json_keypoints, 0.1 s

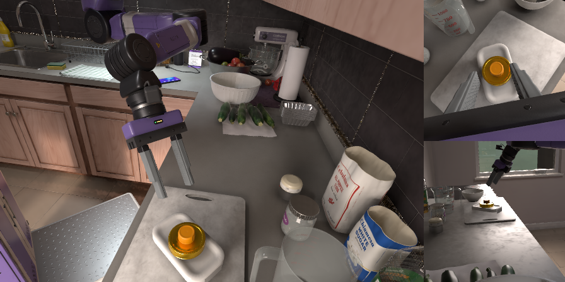R 189 -711 175, 3 -58 -81, -100 -5 0, 53. Camera 11 -1025 509, 55 65 -53, 79 -61 7
{"arm": {"points": [185.6, -641.7, 272.6, 225.0, -709.4, 174.7, 152.4, -713.0, 174.9]}}

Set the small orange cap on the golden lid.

{"done": true}
